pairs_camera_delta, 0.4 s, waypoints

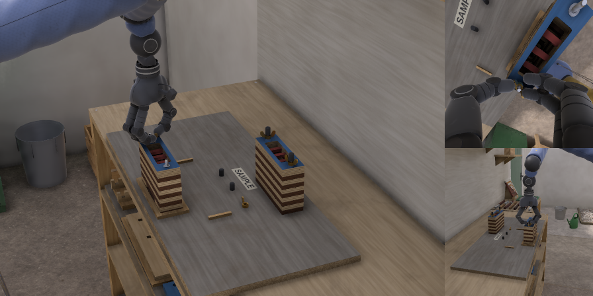R -179 -26 1916, 3 88 47, -65 37 -66, 12, tips 0 -18 158, 15 17 159, -15 17 159. Base. Camera 1025, -3 -88 -47

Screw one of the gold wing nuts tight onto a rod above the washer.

position x=-2 y=+2 z=-1 rotation rx=+0.5 ry=+15.8 rz=+8.6 grip=-8 thumb thumb_x=+0 thumb_y=+4 thumb_z=-1 index index_x=+0 index_y=-3 index_z=-1 middle middle_x=+0 middle_y=-4 middle_z=-1 | base forward=+0 left=+0 turn_left=+0.0
